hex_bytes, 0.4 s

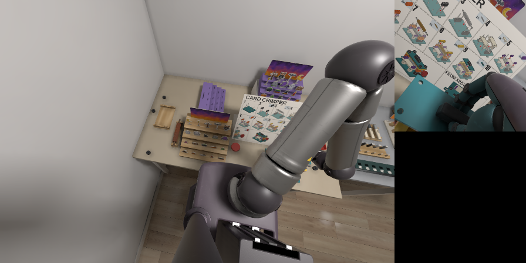R 481 704 214, 1 100 0, 20 0 98, 13, tips 15 33 124, 24 60 125, 6 60 125, -10 43 56, -22 42 51. Base. Camera 881, 0 90 43, 100 0 0

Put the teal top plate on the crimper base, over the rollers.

7917C18D280180380BFFF800800800800800800800800800800800800800800800800800800
